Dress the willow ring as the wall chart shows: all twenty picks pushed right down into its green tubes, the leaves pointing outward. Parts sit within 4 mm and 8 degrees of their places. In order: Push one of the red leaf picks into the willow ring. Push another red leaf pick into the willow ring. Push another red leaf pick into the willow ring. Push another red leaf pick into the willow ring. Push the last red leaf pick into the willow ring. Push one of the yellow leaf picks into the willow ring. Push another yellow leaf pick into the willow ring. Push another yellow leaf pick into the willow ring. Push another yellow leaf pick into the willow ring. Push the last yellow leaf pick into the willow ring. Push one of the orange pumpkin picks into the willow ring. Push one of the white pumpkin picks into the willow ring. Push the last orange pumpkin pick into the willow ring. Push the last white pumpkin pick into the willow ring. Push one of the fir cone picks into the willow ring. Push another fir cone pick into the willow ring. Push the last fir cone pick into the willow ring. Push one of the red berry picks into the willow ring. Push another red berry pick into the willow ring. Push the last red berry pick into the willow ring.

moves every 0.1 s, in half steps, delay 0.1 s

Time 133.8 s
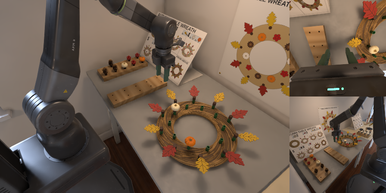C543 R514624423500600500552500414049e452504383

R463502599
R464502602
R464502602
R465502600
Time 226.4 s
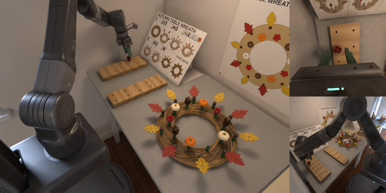C543 R469640499515598509552500415044e429527425

R497534501
R497522501
hold
hold
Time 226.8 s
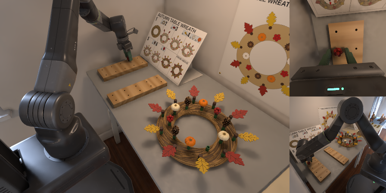C543 R469645499515598509552500415044e430529427

R498502499500500500460
R498502499500500500460
R497502501500500500460
R496502500500500500467
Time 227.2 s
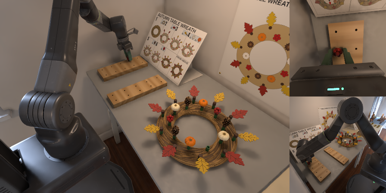C543 R470645499515598509552500415029e430529427

hold
hold
R497502501
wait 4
R497492501
R497480501
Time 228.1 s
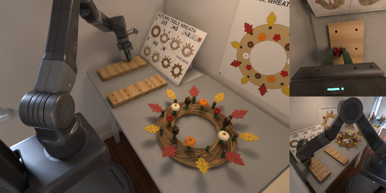C543 R470644499515598509552500415029e430529427

R497464501
R497452498
R500436493
R506428483
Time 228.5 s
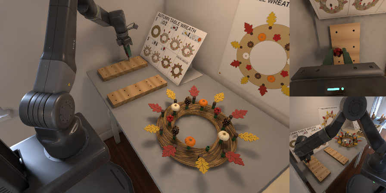C543 R470634499515598509552500415029e429524422

R516424463
R527430441
R537452420
R544476409
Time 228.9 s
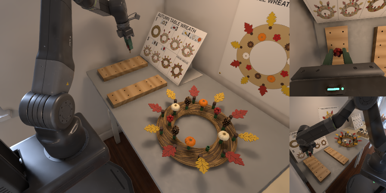C543 R476619487515598510552500415029e431513409

R547494404
R547500404
R546502402
R546500402
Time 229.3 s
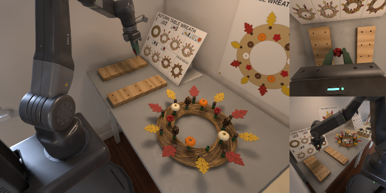C543 R488618463515598509552500415029e435506397

R546500402
R545502403
R545502403
R545502403
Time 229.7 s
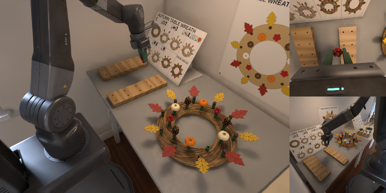C543 R499618442515598510552501415029e438501386

R545500403
R546500402
R548500403
R547502404
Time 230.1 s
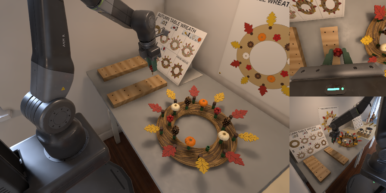C543 R509618424515598510552501415029e441498376

R545502403
R545500403
R545500403
R547500404
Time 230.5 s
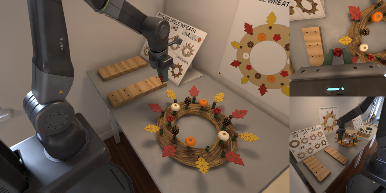C543 R520618400515598510552501415029e445497368

R547500404
R547500404
R546502402
R546502402
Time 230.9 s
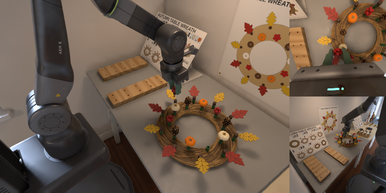C543 R530619382515598510552501415029e450497361

R548500403
R547500404
R547500404
R547502404
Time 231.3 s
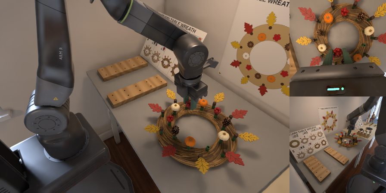C543 R541619361515598510552501415029e457499355

R547506404
R543516407
R536538421
R528558440
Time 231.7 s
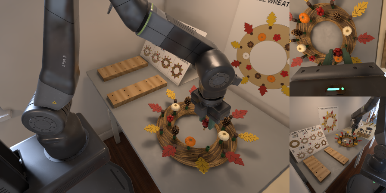C543 R552624340515598509552501415029e467503348

R516556465
R504540486
R497520498
hold
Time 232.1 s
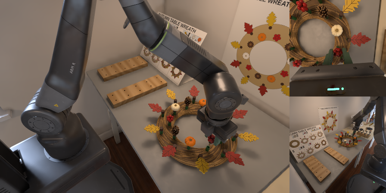C543 R553632336515598509552500415029e475507346

R496500502
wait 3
R497498501
hold
hold
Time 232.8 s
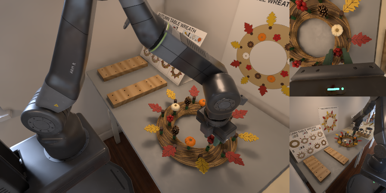C543 R553631336515598509552500415029e475507346

hold
R496502502
R495506501
R495510501
R496510500
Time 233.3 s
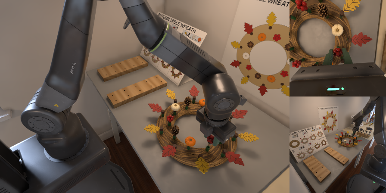C543 R553633337515598509552500415029e475508346

R497510501
R497510501
R497510501
R497510501
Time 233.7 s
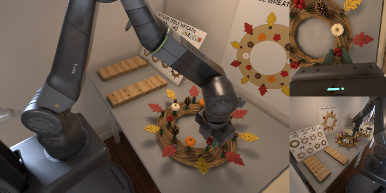C543 R553635337515598509552500415029e476508346

R497510501
R497510501
R497510501
R497510501
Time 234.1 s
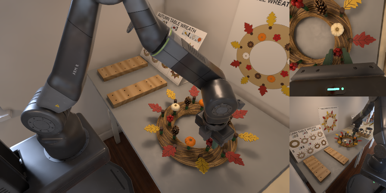C543 R553637337515598509552500415029e478509346

R497510501
R497510501
R497508501500500500515
hold
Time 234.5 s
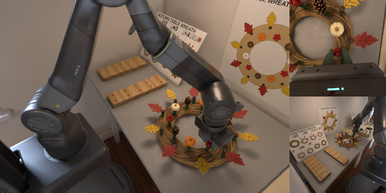C543 R553639337515599509552500415029e479510346

hold
hold
hold
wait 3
R496492500
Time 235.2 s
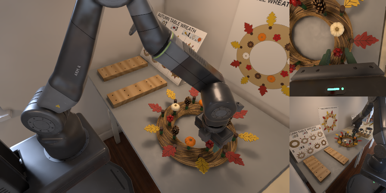C543 R553639337515599509552500415044e479510346

R496482500
R497470501
R497460501500500500540
R495442501499500502540
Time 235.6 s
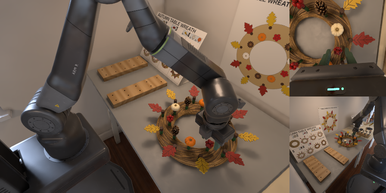C543 R553633337514599509552500415044e475508346

R495422501499500502540
R493406503498500503540
R492398502497500505540
R488394504496500507528
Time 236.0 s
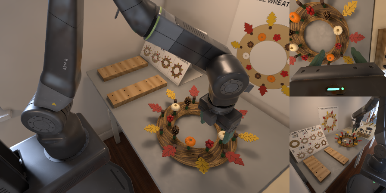C543 R552614337512599507552500415084e464502346

R485392505496500507500
R483392508496500507500
R479392508496500507500
R475394510497500505500
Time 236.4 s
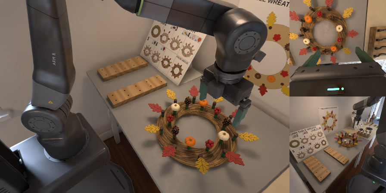C543 R549590338507600504552500415110e453497347

R467398515497500505500
R452412525496500507500
R438428532496500507500
R424458540496500507500
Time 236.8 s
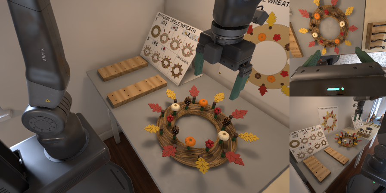C543 R540571343503600501552499415110e441493348

R417488543
R435504533500500504500
R460506520
R483506508
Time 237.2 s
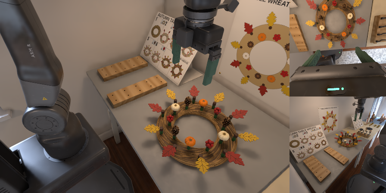C543 R527570349500600500552500414110e430491348

hold
hold
hold
hold
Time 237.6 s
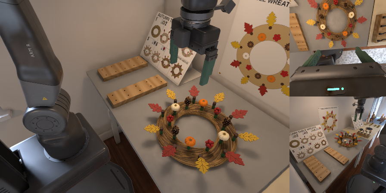C543 R527570350500600500552500414110e430491348

hold
hold
hold
hold
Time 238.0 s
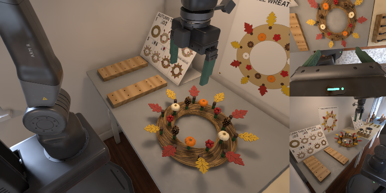C543 R527570350500600500552500414110e430491348

hold
hold
hold
hold
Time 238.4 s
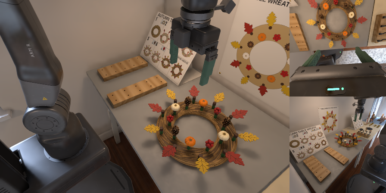C543 R527570350500600500552500414110e430491348

done
